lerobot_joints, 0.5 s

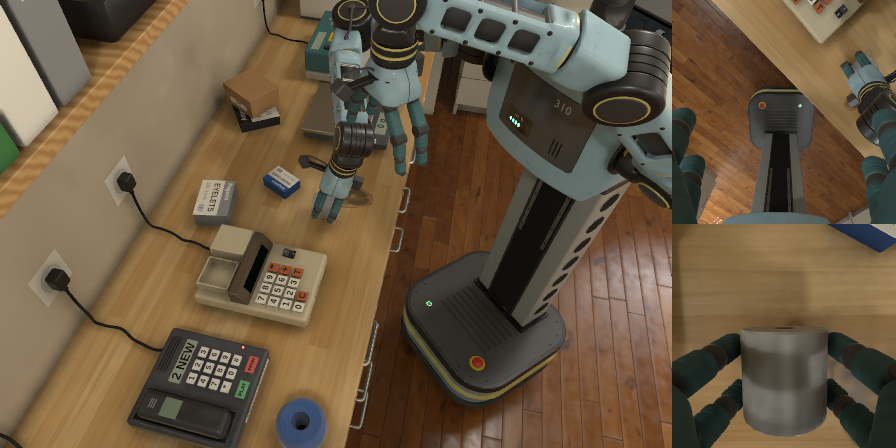R joints 87 50 -102 113 -112 83 21, 467 -217 49, 19 -18 -97, -70 -71 0, 50, tips 18 -33 131, 19 33 131, -19 32 131, -19 -31 131. L joints 142 -10 -130 44 -23 103 -48, 475 -16 416, 0 0 -100, 0 -100 0, 112, tips 19 66 131, 19 -66 131, -19 -66 131, -19 66 131. Torso joints 656. Camera 831 438 920, -32 -54 -78, -86 51 0
{"right_j1.pos": 87.3, "right_j2.pos": 50.3, "right_j3.pos": -101.6, "right_j4.pos": 113.1, "right_j5.pos": -111.7, "right_j6.pos": 83.1, "right_j7.pos": 20.7, "right_grip.pos": 45, "right_thumb_x.pos": 18.4, "right_thumb_y.pos": -33.0, "right_thumb_z.pos": 130.8, "right_index_x.pos": 18.6, "right_index_y.pos": 33.3, "right_index_z.pos": 130.9, "right_middle_x.pos": -18.6, "right_middle_y.pos": 31.5, "right_middle_z.pos": 130.9, "right_ring_x.pos": -18.6, "right_ring_y.pos": -30.9, "right_ring_z.pos": 130.9, "left_j1.pos": 142.5, "left_j2.pos": -9.5, "left_j3.pos": -129.7, "left_j4.pos": 43.8, "left_j5.pos": -23.3, "left_j6.pos": 103.0, "left_j7.pos": -48.4, "left_grip.pos": 100, "left_thumb_x.pos": 18.6, "left_thumb_y.pos": 66.1, "left_thumb_z.pos": 131.0, "left_index_x.pos": 18.6, "left_index_y.pos": -66.1, "left_index_z.pos": 131.0, "left_middle_x.pos": -18.6, "left_middle_y.pos": -66.1, "left_middle_z.pos": 131.0, "left_ring_x.pos": -18.6, "left_ring_y.pos": 66.1, "left_ring_z.pos": 131.0, "t1.pos": 656.0}

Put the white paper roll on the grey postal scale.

{"right_j1.pos": 90.1, "right_j2.pos": 50.7, "right_j3.pos": -101.9, "right_j4.pos": 114.0, "right_j5.pos": -109.4, "right_j6.pos": 84.2, "right_j7.pos": 20.6, "right_grip.pos": 32, "right_thumb_x.pos": 18.4, "right_thumb_y.pos": -22.2, "right_thumb_z.pos": 129.0, "right_index_x.pos": 18.6, "right_index_y.pos": 16.3, "right_index_z.pos": 127.1, "right_middle_x.pos": -18.6, "right_middle_y.pos": 14.5, "right_middle_z.pos": 126.9, "right_ring_x.pos": -18.6, "right_ring_y.pos": -15.1, "right_ring_z.pos": 127.2, "left_j1.pos": 142.4, "left_j2.pos": -9.4, "left_j3.pos": -129.4, "left_j4.pos": 43.9, "left_j5.pos": -23.6, "left_j6.pos": 102.9, "left_j7.pos": -48.3, "left_grip.pos": 100, "left_thumb_x.pos": 18.6, "left_thumb_y.pos": 66.1, "left_thumb_z.pos": 131.0, "left_index_x.pos": 18.6, "left_index_y.pos": -66.1, "left_index_z.pos": 131.0, "left_middle_x.pos": -18.6, "left_middle_y.pos": -66.1, "left_middle_z.pos": 131.0, "left_ring_x.pos": -18.6, "left_ring_y.pos": 66.1, "left_ring_z.pos": 131.0, "t1.pos": 656.2}
